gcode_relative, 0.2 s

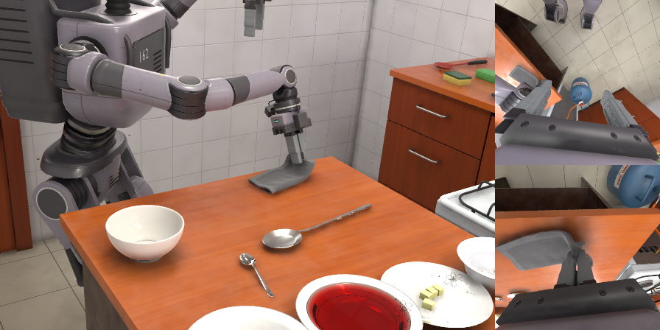R 585 -89 45, 33 -21 -92, 57 82 1, 9. L 404 120 322, 0 0 -100, 0 100 0, 94. Camera 747 -1525 650, -19 90 -40, 97 22 5

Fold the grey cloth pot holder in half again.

T1 G91 G1 X-10.9 Y-15.8 Z21.4 A3.4 B-2.9 C-0.1 S7.6
T2 G91 G1 X0.0 Y-0.1 Z0.0
